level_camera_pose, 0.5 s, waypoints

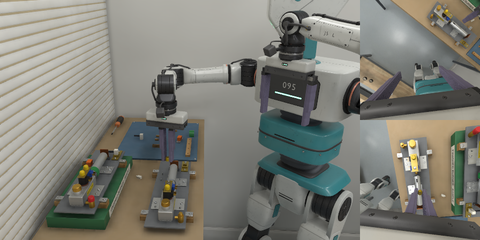R -44 531 987, 1 100 1, -95 0 32, 15. L 303 340 891, 0 100 0, -65 0 76, 128. Base. Camera 664, 0 37 93, 100 0 0
R489633497501600501405500532015 L576585473500600500435500576128 B500500500

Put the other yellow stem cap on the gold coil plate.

R490635476500600500400500507000
